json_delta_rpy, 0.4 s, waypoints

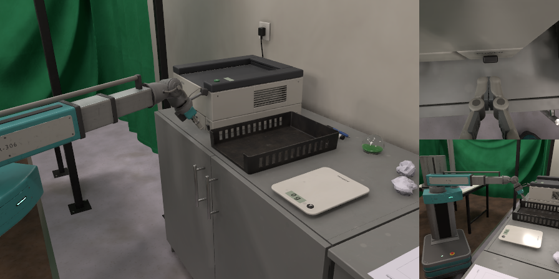R 415 716 44, 40 38 -83, 69 -73 0, 0. Camera 865 -553 571, -29 87 -40, 95 30 -4

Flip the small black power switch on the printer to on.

{"arm": {"position": {"x": 16.7, "y": 11.4, "z": 0.1}}}
